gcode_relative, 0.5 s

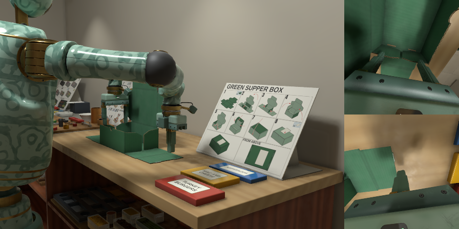R 489 -275 48, 0 1 -100, 3 -100 -1, 0. L 504 141 92, 0 0 -100, -100 4 0, 90. Base. Camera -249 -1223 327, 61 78 -13, 79 -62 0

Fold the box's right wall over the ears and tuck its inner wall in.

T1 G91 G1 X0.1 Y0.2 Z-35.2 A0.0 B0.0 C1.3 S0.2
T2 G91 G1 X0.0 Y0.0 Z0.0 A0.0 B0.0 C0.0 S89.9
